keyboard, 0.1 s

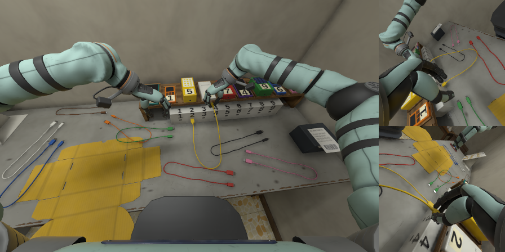R 99 386 400, 0 100 -1, -99 0 -16, 8, tips 13 27 105, 21 47 105, 6 48 105. L -107 321 285, 0 100 0, -99 -1 -16, 29, tips 13 -19 104, 20 -60 105, 6 -60 105. Base. Head 0 48. Camera 538, 0 81 59, 100 0 0

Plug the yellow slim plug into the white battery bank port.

R> f5 w8 x8 L> x1
